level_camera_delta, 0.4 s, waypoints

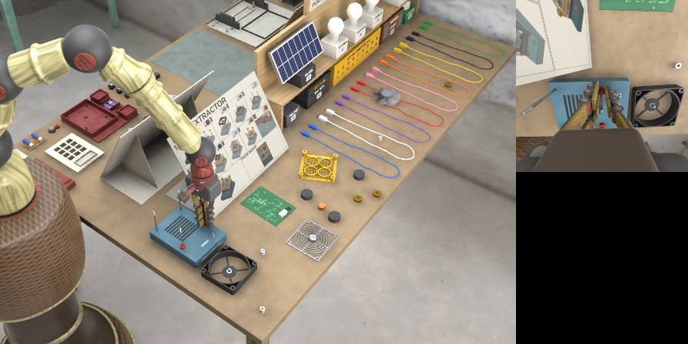R -156 1458 1274, 0 100 0, 80 0 -60, 12. Base. Camera 2323, 0 70 71, 100 0 0

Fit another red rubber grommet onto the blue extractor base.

R500509500500500500488 B500500500
